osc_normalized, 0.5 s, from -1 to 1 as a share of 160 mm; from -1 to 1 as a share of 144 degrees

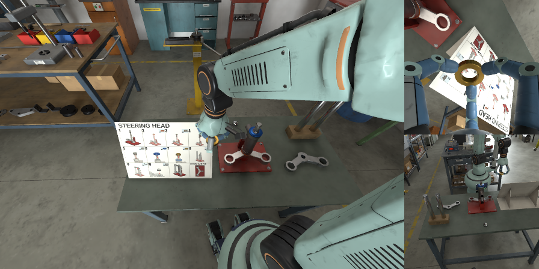R 314 90 297, 0 1 -100, -10 99 1, 38, tips 0 -30 132, 21 12 131, -22 13 132. Base. Camera 45 192 734, 57 -14 -81, -24 -97 0

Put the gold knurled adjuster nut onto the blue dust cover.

[0.128, -0.665, 0.344, 0.001, -0.001, 0.237, 0.68, 0.000, 0.000, 0.000, 0.000, 0.000, 0.000, 0.000, 0.000, 0.000, 0.000, 0.000, 0.000]
